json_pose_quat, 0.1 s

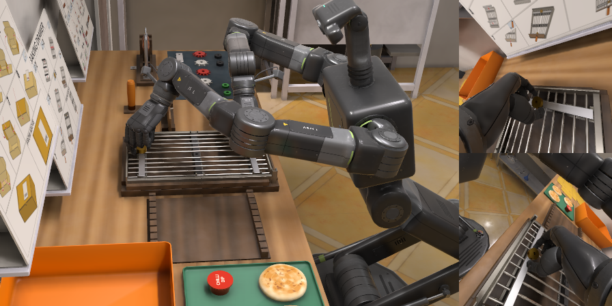R 371 0 884, 0 0 -100, -8 100 0, 16, tips 15 25 124, 15 69 125, 6 43 74, -9 40 66, -21 39 59. L 671 3 885, 1 0 -100, -79 -61 0, 18, tips 16 -24 124, 15 -70 125, 6 -43 74, -9 -40 66, -21 -40 59. Base. Camera 639 1454 1803, -12 -83 -54, -99 11 5
{"right": {"position": [0.371, 0.000, 0.884], "rotation": [0.002, 0.038, -0.999, -0.001], "gripper": 0.016, "thumb": [0.015, 0.025, 0.124], "index": [0.015, 0.069, 0.125], "middle": [0.006, 0.043, 0.074], "ring": [-0.009, 0.040, 0.066], "little": [-0.021, 0.039, 0.059]}, "left": {"position": [0.671, 0.003, 0.885], "rotation": [0.001, -0.896, 0.443, -0.003], "gripper": 0.018, "thumb": [0.016, -0.024, 0.124], "index": [0.015, -0.070, 0.125], "middle": [0.006, -0.043, 0.074], "ring": [-0.009, -0.040, 0.066], "little": [-0.021, -0.040, 0.059]}, "base": [0.000, 0.000, 0.000]}

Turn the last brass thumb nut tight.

{"right": {"position": [0.370, 0.001, 0.884], "rotation": [-0.001, 0.029, -1.000, 0.002], "gripper": 0.011, "thumb": [0.015, 0.029, 0.124], "index": [0.015, 0.065, 0.125], "middle": [0.006, 0.044, 0.074], "ring": [-0.010, 0.040, 0.066]}, "left": {"position": [0.670, 0.005, 0.885], "rotation": [0.001, -0.893, 0.451, -0.003], "gripper": 0.014, "thumb": [0.015, -0.026, 0.124], "index": [0.015, -0.067, 0.125], "ring": [-0.010, -0.040, 0.066]}}
